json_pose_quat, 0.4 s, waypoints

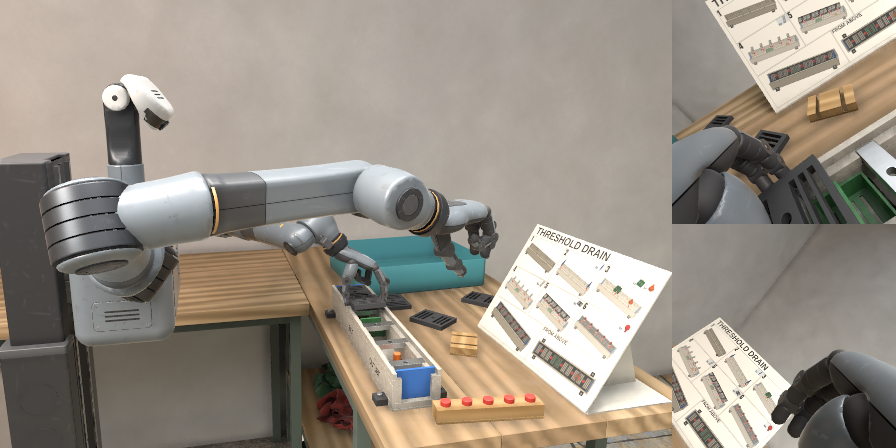R 588 -343 329, 45 22 -87, 79 37 50, 31, tips 17 23 124, 26 71 124, 6 70 124, -13 40 66. L 562 146 92, 3 -14 -99, -100 1 -3, 73, tips 17 -4 124, 28 -93 125, 6 -93 124, -14 -43 57. Base. Camera 199 -1109 565, 22 95 -21, 97 -22 0
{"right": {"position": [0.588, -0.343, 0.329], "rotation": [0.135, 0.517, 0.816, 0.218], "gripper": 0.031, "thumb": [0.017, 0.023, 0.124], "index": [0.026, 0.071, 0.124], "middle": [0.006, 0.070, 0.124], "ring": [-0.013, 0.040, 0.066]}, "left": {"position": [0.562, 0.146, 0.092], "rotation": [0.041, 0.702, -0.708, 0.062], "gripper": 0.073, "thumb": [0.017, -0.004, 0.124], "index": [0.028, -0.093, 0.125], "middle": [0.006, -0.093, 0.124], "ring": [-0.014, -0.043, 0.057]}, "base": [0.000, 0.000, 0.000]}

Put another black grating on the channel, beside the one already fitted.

{"right": {"gripper": 0.032, "index": [0.025, 0.070, 0.124]}, "left": {"position": [0.562, 0.146, 0.094], "rotation": [0.044, 0.702, -0.708, 0.059], "gripper": 0.058, "thumb": [0.019, -0.027, 0.123], "index": [0.027, -0.083, 0.126], "middle": [0.006, -0.082, 0.124], "ring": [-0.013, -0.043, 0.057]}}
